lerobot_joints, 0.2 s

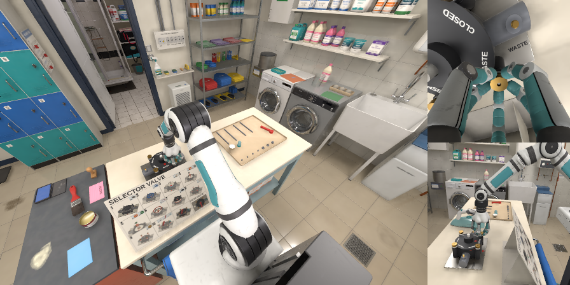R joints -2 43 90 -1 46 171, 655 17 100, 1 -1 -100, -98 -21 0, 24, tips 0 -19 146, 19 -7 146, 12 17 146, -12 17 146, -20 -6 146. Torso joints 767. Base. Head -33 44. Camera 12 142 856, 59 -39 -70, -55 -83 0
{"j1.pos": -1.8, "j2.pos": 43.4, "j3.pos": 90.1, "j4.pos": -1.0, "j5.pos": 46.0, "j6.pos": 170.7, "grip.pos": 15, "thumb_x.pos": 0.0, "thumb_y.pos": -18.8, "thumb_z.pos": 145.6, "index_x.pos": 19.0, "index_y.pos": -6.7, "index_z.pos": 145.9, "middle_x.pos": 11.9, "middle_y.pos": 16.7, "middle_z.pos": 145.5, "ring_x.pos": -12.4, "ring_y.pos": 16.8, "ring_z.pos": 146.2, "little_x.pos": -19.6, "little_y.pos": -6.3, "little_z.pos": 146.1, "t1.pos": 766.6, "forward.pos": 0.0, "left.pos": 0.0, "turn_left.pos": 0.0, "pan.pos": -33.5, "tilt.pos": 44.5}

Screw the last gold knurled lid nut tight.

{"j1.pos": -1.9, "j2.pos": 43.5, "j3.pos": 90.0, "j4.pos": -1.0, "j5.pos": 46.1, "j6.pos": 170.0, "grip.pos": 15, "thumb_x.pos": 0.0, "thumb_y.pos": -19.7, "thumb_z.pos": 145.6, "index_x.pos": 19.4, "index_y.pos": -6.6, "index_z.pos": 145.6, "middle_x.pos": 11.4, "middle_y.pos": 16.3, "middle_z.pos": 144.9, "ring_x.pos": -11.5, "ring_y.pos": 16.5, "ring_z.pos": 145.7, "little_x.pos": -20.0, "little_y.pos": -6.3, "little_z.pos": 145.6, "t1.pos": 766.6, "forward.pos": -0.1, "left.pos": -0.2, "turn_left.pos": 0.0, "pan.pos": -33.5, "tilt.pos": 44.5}
